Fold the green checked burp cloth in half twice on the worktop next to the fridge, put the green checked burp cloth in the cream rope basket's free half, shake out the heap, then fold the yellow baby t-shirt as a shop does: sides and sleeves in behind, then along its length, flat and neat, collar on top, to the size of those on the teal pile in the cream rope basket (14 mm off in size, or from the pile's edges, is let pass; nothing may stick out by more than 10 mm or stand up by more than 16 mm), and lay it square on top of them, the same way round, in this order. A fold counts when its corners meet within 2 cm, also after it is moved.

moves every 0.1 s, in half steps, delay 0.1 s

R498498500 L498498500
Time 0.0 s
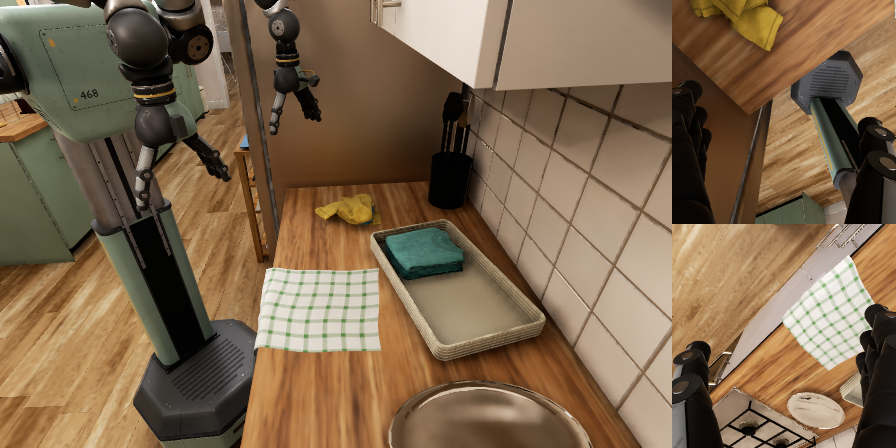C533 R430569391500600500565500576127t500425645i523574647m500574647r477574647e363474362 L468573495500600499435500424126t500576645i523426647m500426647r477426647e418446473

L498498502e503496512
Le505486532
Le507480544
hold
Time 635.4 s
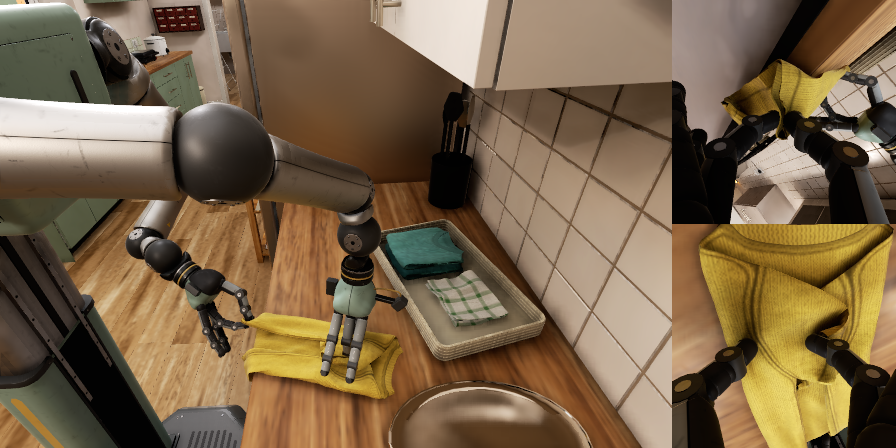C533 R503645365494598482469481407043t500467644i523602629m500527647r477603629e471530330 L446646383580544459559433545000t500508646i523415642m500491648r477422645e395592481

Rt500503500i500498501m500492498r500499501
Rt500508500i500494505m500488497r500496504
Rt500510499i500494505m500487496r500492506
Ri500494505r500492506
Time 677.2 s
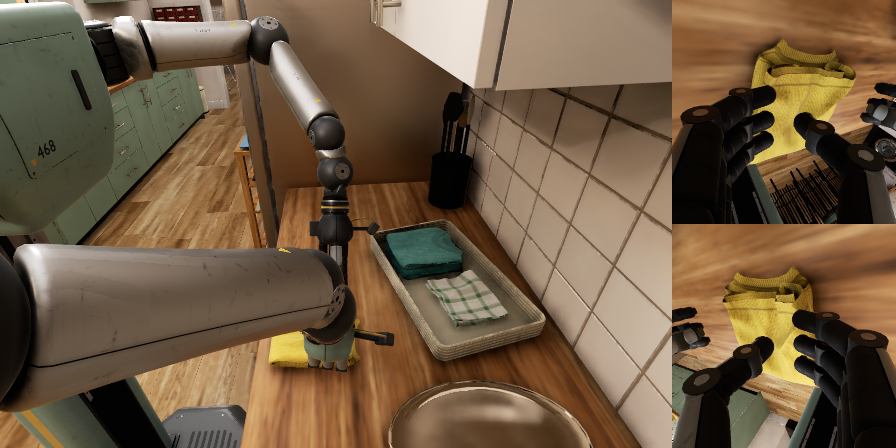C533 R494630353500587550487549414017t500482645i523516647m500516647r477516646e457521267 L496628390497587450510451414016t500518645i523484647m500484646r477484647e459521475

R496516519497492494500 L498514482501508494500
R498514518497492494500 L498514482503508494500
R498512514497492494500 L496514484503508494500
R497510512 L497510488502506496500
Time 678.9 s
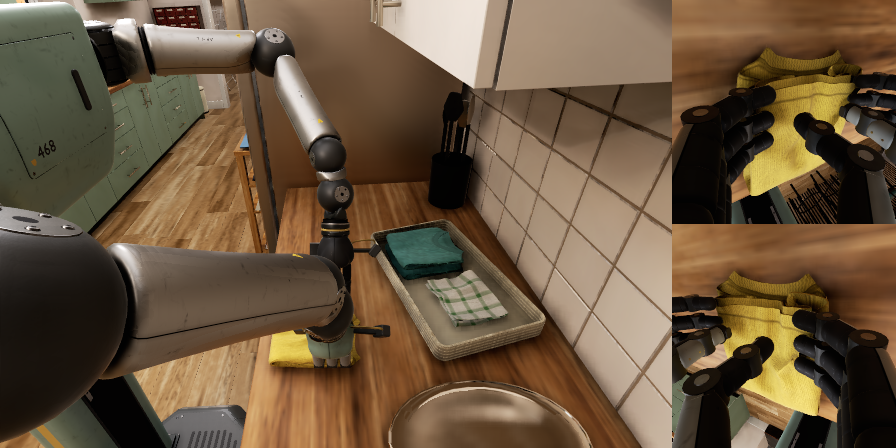C533 R494639359501588547498547412017t500482645i523516647m500516647r477516646e461525275 L496637384498588452497452412016t500518645i523484647m500484646r477484647e462526467

R496510500 L498510500
R498510500 L498510500
R498510500 L498510502
R498508500 L498508502
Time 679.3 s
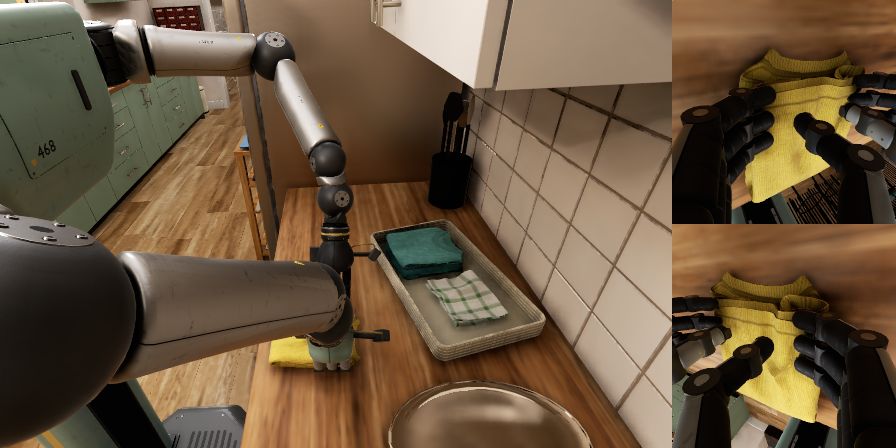C533 R494641359501588547498547412017t500482645i523516647m500516647r477516646e462527275 L496639384498588452497452412016t500518645i523484647m500484646r477484647e462527466

R498506500 L496506500
R498506500e498514500 L496506500
Re498518500 L498504500
R498502500 L498502500
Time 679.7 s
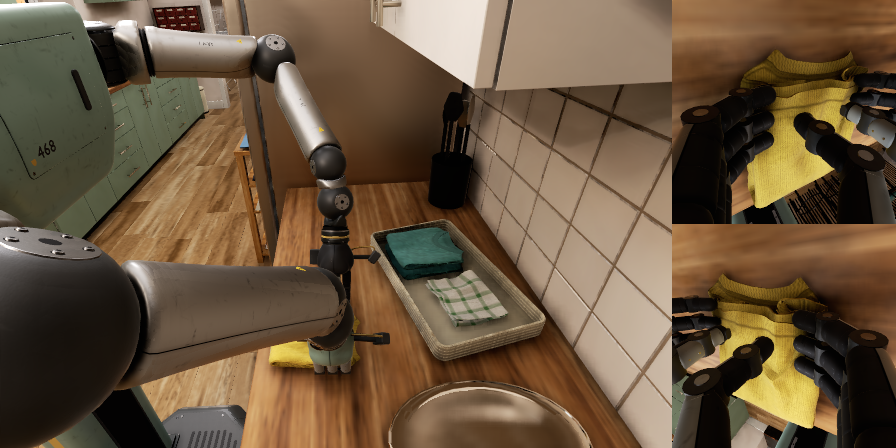C533 R494643359501588547498547412017t500482645i523516647m500516647r477516646e461529275 L496641384498588452497452412016t500518645i523484647m500484646r477485647e462529466

R498502500 L498502500
R498504500 L498504500r500499499
hold
R498502500 L498502500
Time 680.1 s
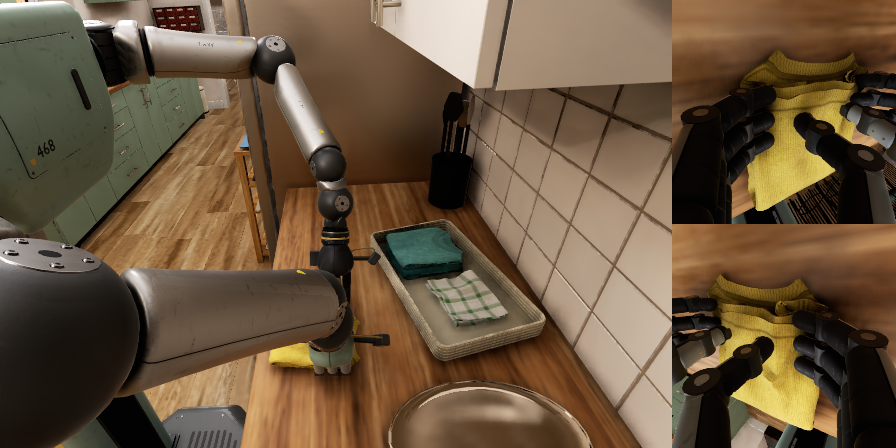C533 R494644359501588547498547412016t500482645i523516647m500516646r477516646e461530275 L496642384498588452497452412016t500518645i523484647m500484646r477485646e462529465

R498504500 L498502500i500499499
L498504500r500498501
R498504500 L498504500m500499501
Rr500501501 L498504500
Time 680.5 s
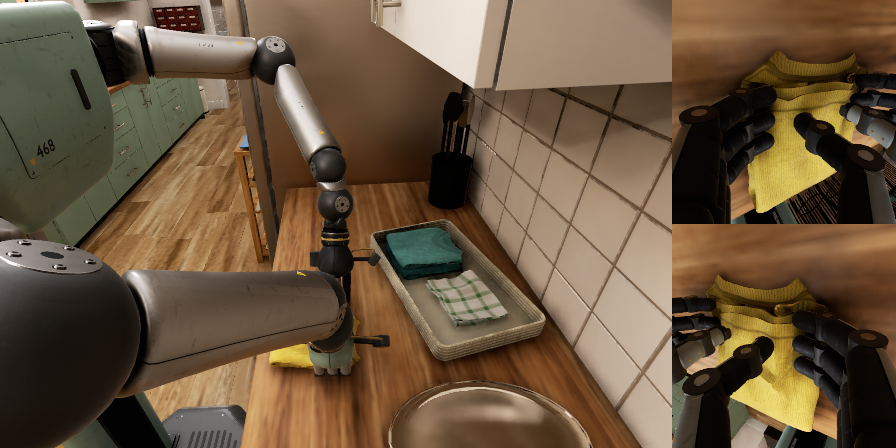C533 R494644359501588547498547412016t500482645i523516647m500515646r477515646e461531275 L496642384498588452497452412015t500518645i523485646m500485646r477485646e462530465

R498504502m500502501
Rr500502501 L498504500i500498501r500497501e498514500
R498504500m500503501 L498506500m500498501r500497502e496518502
Rr500503501 Le496518502
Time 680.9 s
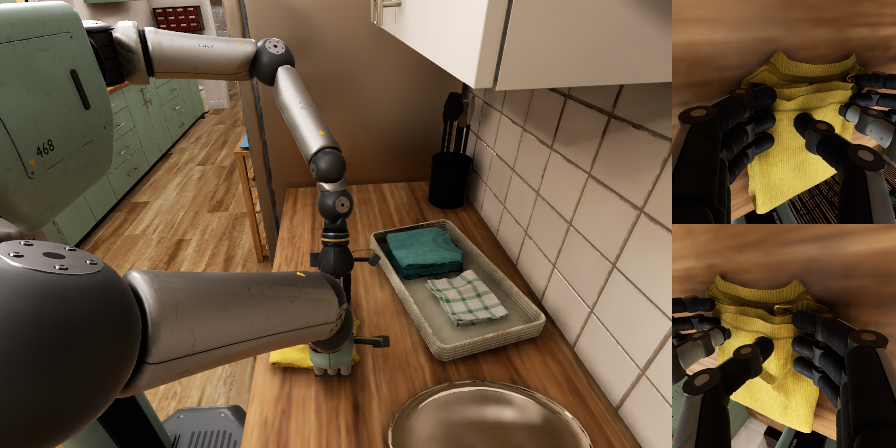C533 R494645359501588547498547412015t500482645i523515646m500514646r477515646e461531276 L496643384498588452497452412015t500518645i523485646m500485646r477485646e462531465

R498498500m500504501 L498498500m500497501r500496502e502502496
Ri500501500m500504502 L498500500i500497502
Rm500504502r500503501
R498502500m500504502r500503501 Lm500497501
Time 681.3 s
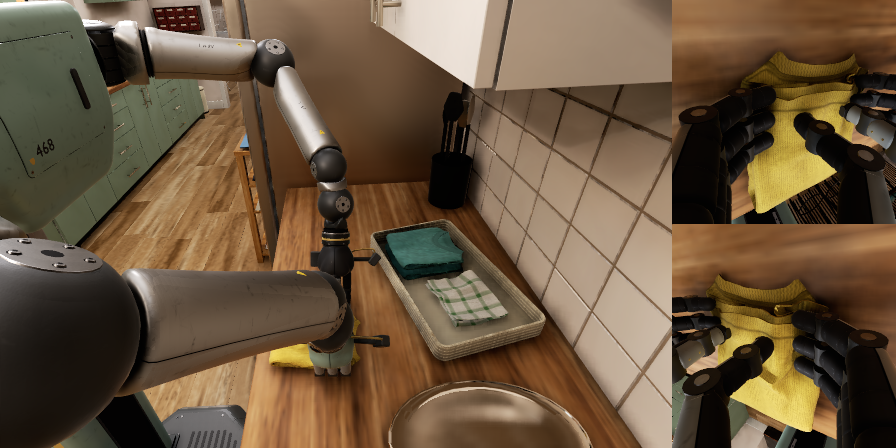C533 R494644359501588547498547412016t500482645i523516646m500515646r477515647e461531276 L496642384498588452497452412015t500518645i523484646m500485646r477485647e462531466

Lr500496501
hold
hold
R498492500i500501501m500504501 L496492502
R498482500m500505501 L496482502
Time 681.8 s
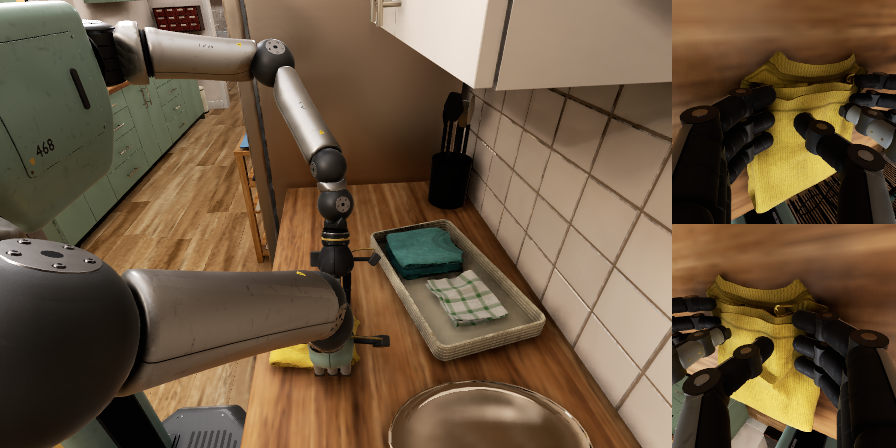C533 R494644359501588547498547412016t500482645i523516646m500515647r477516647e461531276 L496642384498588452497452412016t500518645i523484647m500484647r477484647e462531466

R496476500r500503500 L494476501
R490472501m500502501r500500499 L490474501i500500499m500501500r500499500
R480474502m500498500r500498500 L480474502i500501499r500502499
R468480501i500499499m500497499r500498500 L470480501m500502499
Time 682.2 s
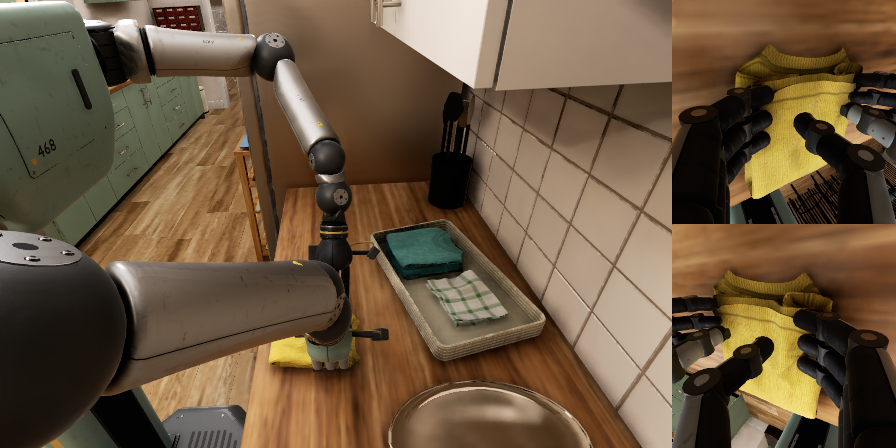C533 R493639359501588547498547412020t500482645i523517647m500520648r477518647e461528274 L495637384498588452497452412017t500518645i523483647m500483647r477481647e461528468

R458490501m500497499 L458488503i500501500
R452496501 L452496503
R456502501 L456502503r500501500
R464506500 L464506502
